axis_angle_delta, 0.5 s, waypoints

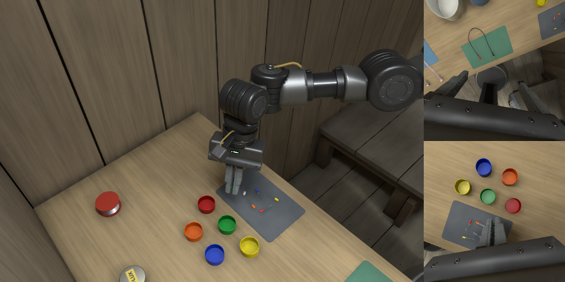R 759 -200 880, 14 27 -95, 94 -35 3, 5. L 454 57 1092, 0 0 -100, 0 -100 0, 110. Camera 806 268 1531, -1 -69 -73, -100 7 -5

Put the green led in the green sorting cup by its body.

right position: 2.4 7.3 0.0; rotation: 0.85 -0.28 -0.45 16.7; gripper: 0.6
left position: 0.0 0.0 0.0
